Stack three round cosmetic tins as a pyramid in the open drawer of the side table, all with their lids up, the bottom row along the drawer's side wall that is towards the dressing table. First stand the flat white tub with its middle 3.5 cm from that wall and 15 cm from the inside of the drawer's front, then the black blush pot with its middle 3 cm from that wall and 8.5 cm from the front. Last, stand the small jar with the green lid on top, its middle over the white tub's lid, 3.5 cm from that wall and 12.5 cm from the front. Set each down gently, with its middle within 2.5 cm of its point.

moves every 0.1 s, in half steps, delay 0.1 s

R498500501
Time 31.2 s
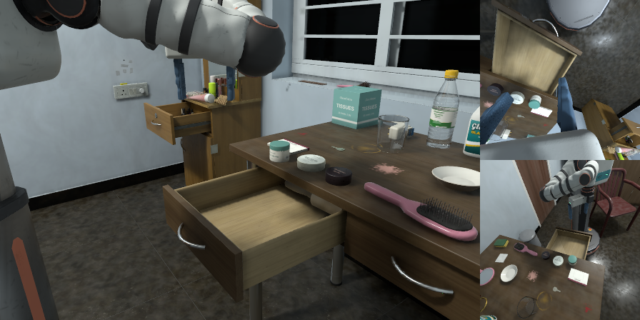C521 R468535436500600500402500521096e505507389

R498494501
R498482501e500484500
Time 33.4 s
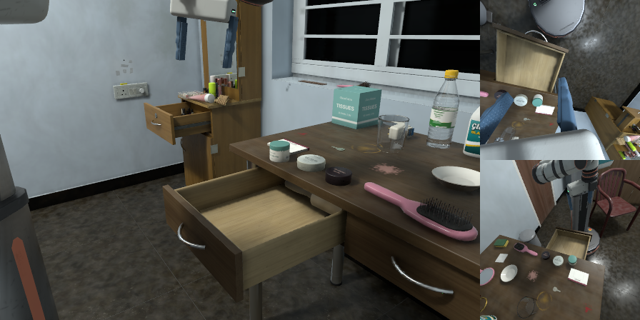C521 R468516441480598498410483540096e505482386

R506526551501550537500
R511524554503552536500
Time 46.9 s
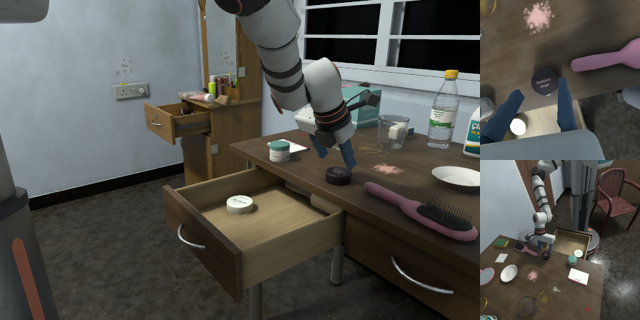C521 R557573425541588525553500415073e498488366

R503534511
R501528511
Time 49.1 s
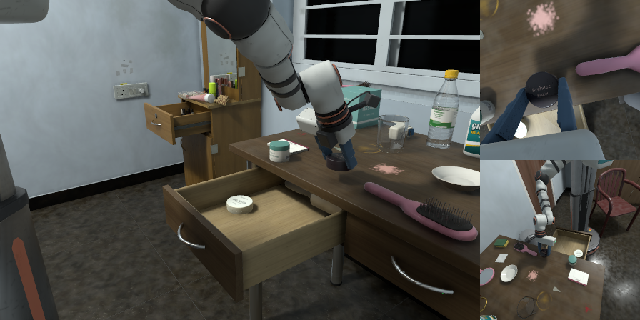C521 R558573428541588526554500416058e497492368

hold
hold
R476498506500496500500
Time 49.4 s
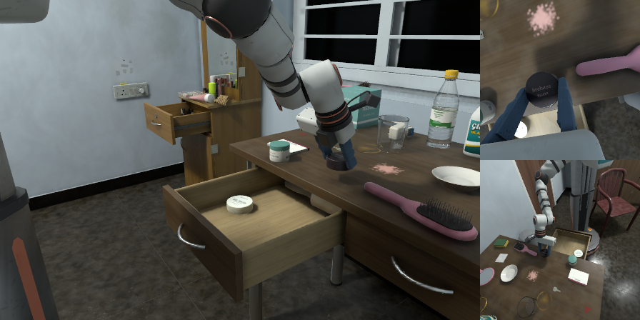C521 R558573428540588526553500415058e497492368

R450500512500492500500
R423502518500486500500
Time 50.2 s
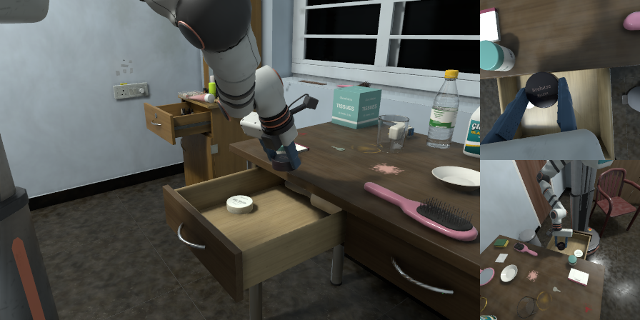C521 R526576435535588533569500428058e489497359

R407542524500484500500
R414550522501486502500
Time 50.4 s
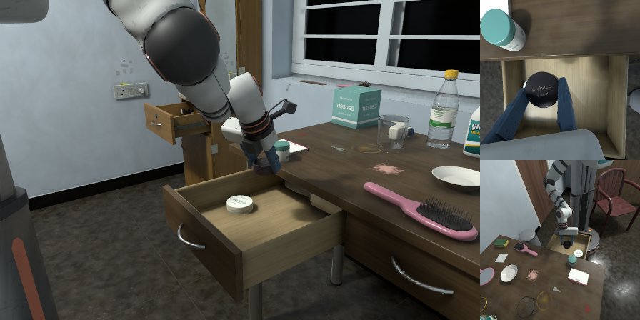C521 R515579438533588535574499433058e478508358

R418558521501486502500
R421562519500486502500
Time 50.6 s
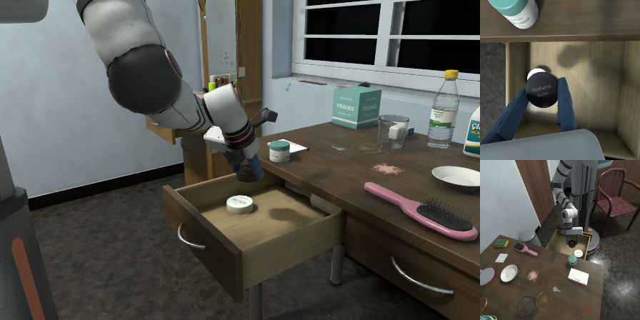C521 R506585440531587537578499437058e466516360

R425562518500488502500
R443560513501492502500
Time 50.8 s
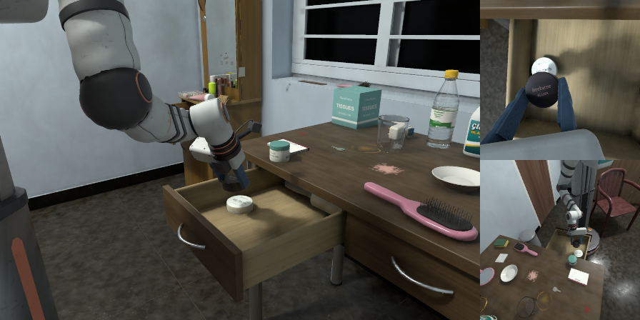C521 R497592442529588538581499441058e455521364

R463558507501494502500
R478554505
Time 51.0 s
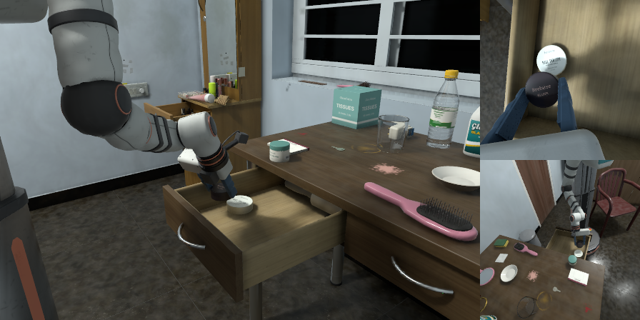C521 R490599444527588540583499444058e448523367

R489546503
R496530501
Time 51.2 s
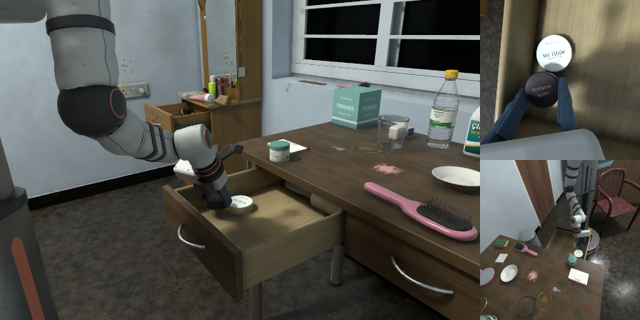C521 R488605445526588540584500445058e446525371

R500518502
R500512500
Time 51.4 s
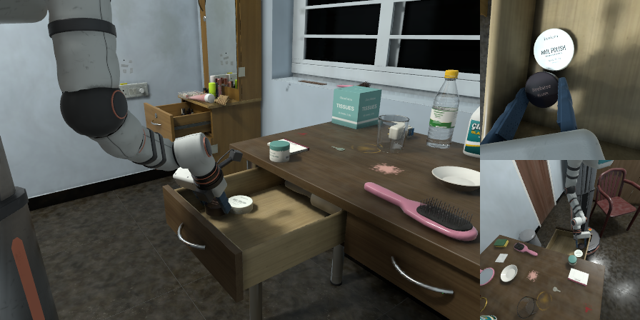C521 R488609445526588540584500445058e446525373

R500508502
R500506502
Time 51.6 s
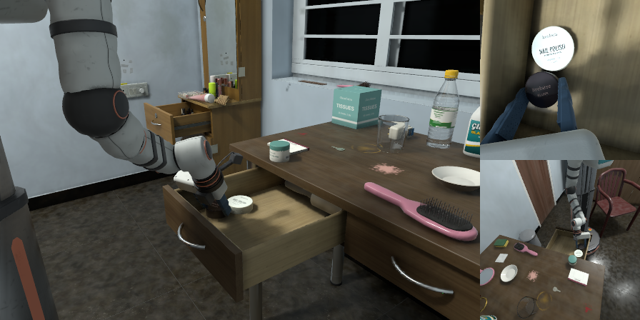C521 R488611445526588540584500445058e446525374

hold
hold
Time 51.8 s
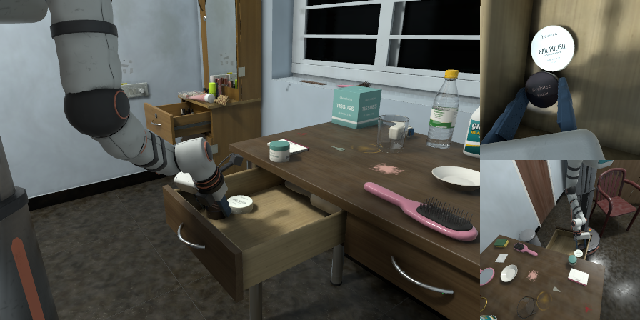C521 R488611445526588540584500445058e446526375

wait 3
R500500500
hold
hold
R500500500500500500510
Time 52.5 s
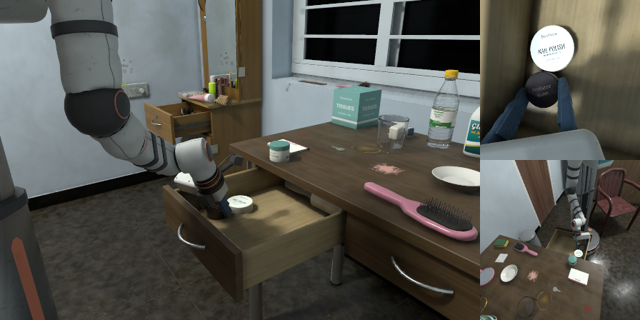C521 R488611445526588540584500445058e446526375

R500500500500500500506
hold
R498500501
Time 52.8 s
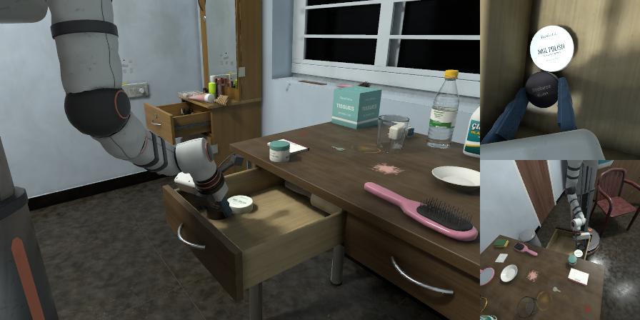C521 R488611445526588540584500445059e446526375

hold
hold
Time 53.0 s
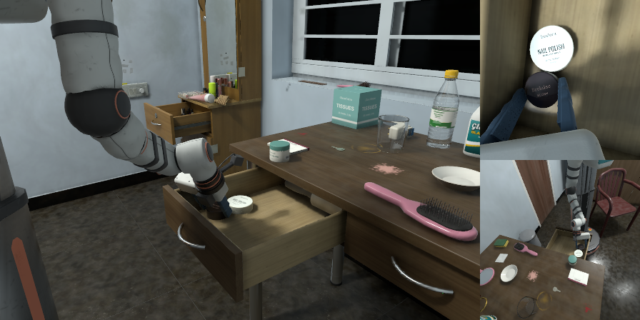C521 R488611445526588540584500445064e446526375

hold
R500482500
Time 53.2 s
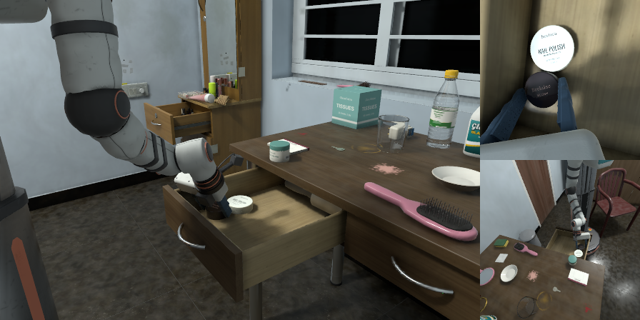C521 R488611445526588540584500445064e446526375

R502458499
R510436502
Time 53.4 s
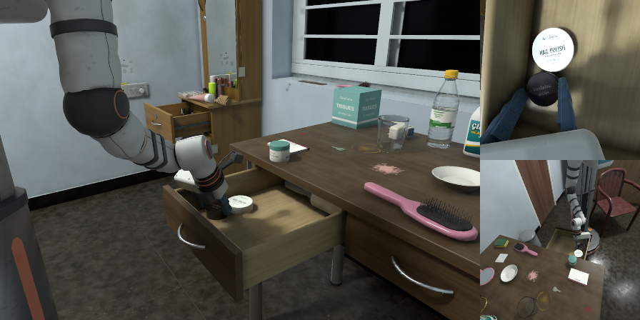C521 R488609445526588540584501445064e446525374

R518422509500502498503
R541422518500506498503
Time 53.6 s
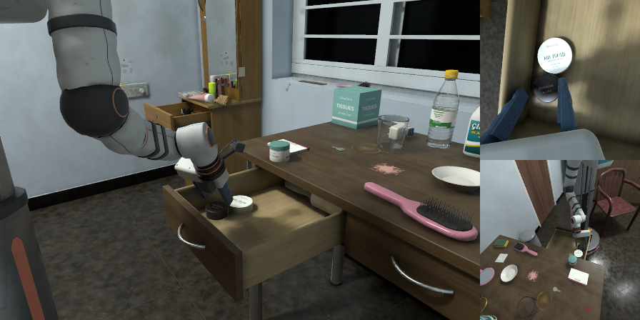C521 R489601445526588541584501445064e447524370

R563428530500508498500
R575432537500508498500
